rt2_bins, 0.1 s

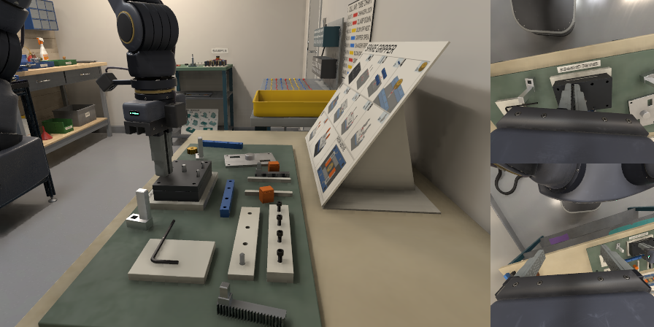R 273 -121 320, 0 0 -100, 0 100 0, 110. L 399 232 65, 0 0 -100, 3 100 0, 5. Base. Camera 693 -208 266, -29 89 -36, 95 31 -1

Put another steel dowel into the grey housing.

0 128 128 128 128 128 128 0 128 128 128 128 128 128 210 128 128 128
